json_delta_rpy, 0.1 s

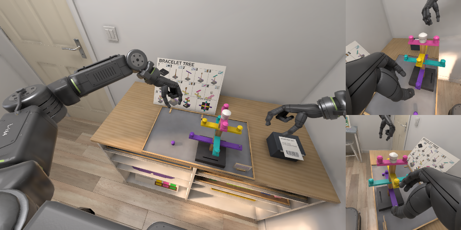R 485 -237 303, -37 32 -87, 65 76 1, 41, tips 12 12 104, 20 66 105, 6 66 105, -8 34 55, -18 33 50. L 514 122 301, -38 -32 -87, -64 77 -1, 18, tips 13 -18 105, 13 -61 105, 5 -37 62, -8 -34 55, -18 -33 50. Base. Camera 121 24 674, 66 17 -73, 26 -97 0

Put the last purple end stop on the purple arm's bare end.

{"right": {"position": {"x": 0.4, "y": -0.1, "z": -0.2}}, "left": {"position": {"x": 0.4, "y": -0.1, "z": -0.2}}, "base": {"forward": -2.6, "left": 1.1, "turn_left": 0.0}}
